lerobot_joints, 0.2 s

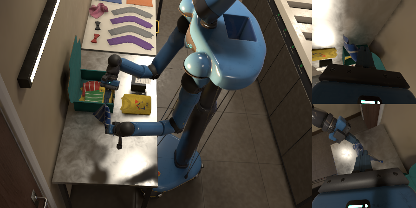R joints -28 22 109 31 -100 144, 494 135 371, 14 65 -75, 98 -20 0, 2. L joints 23 -4 120 34 -96 -98, 475 252 242, 47 -40 -79, 88 19 43, 2. Torso joints 813. Base. Camera 388 1124 1653, -11 -61 -79, -99 0 13
{"right_j1.pos": -28.2, "right_j2.pos": 22.4, "right_j3.pos": 109.1, "right_j4.pos": 31.1, "right_j5.pos": -100.1, "right_j6.pos": 144.3, "right_grip.pos": 2, "left_j1.pos": 23.2, "left_j2.pos": -3.7, "left_j3.pos": 119.6, "left_j4.pos": 33.6, "left_j5.pos": -95.6, "left_j6.pos": -98.4, "left_grip.pos": 2, "t1.pos": 812.7, "forward.pos": 0.0, "left.pos": 0.0, "turn_left.pos": 0.0}

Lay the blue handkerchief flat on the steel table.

{"right_j1.pos": -28.1, "right_j2.pos": 22.4, "right_j3.pos": 109.6, "right_j4.pos": 31.4, "right_j5.pos": -100.3, "right_j6.pos": 144.4, "right_grip.pos": 0, "left_j1.pos": 23.2, "left_j2.pos": -3.5, "left_j3.pos": 119.1, "left_j4.pos": 33.6, "left_j5.pos": -95.8, "left_j6.pos": -98.0, "left_grip.pos": 0, "t1.pos": 812.7, "forward.pos": 0.0, "left.pos": -0.1, "turn_left.pos": 0.0}
